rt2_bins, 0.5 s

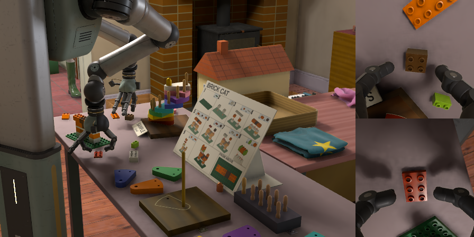R 208 -32 18, -1 -1 -100, -58 81 0, 44, tips 0 -32 129, 23 102 129, 0 30 131, -23 101 131. L 614 109 44, -8 -2 -100, 99 13 -9, 54, tips 0 37 145, 23 -102 129, 0 -35 147, -23 -98 133. Base. Camera -1201 -1186 757, 82 47 -32, 50 -87 -1

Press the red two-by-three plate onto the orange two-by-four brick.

0 130 131 117 129 127 131 191 128 132 128 128 128 128 128 123 128 128 128 128 128 128 128 128 128 128 146 128 128 128 128 128 128 128 128 128 128 128 128 128 128 128
